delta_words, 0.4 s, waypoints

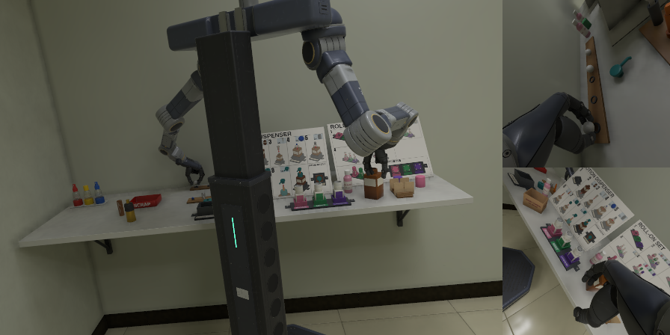R 399 391 1306, 0 100 0, -42 0 91, 49, tips 15 15 124, 24 79 126, 7 79 125, -10 40 66, -22 39 59. L -338 492 1846, -10 97 24, -94 0 -35, 18, tips 15 -28 124, 24 -59 126, 6 -63 125, -10 -41 57, -21 -41 52. Base. Camera 532, -3 24 97, 99 12 0

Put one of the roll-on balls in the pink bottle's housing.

R near 1 open 1t500500500i500500500m500500500r500500500l500500500 L right 29 up 48 near 33 tipnear 3 cw 19 tipright 2 close 14t501488497i498507498m500505498r499499500l500500500 B500500500
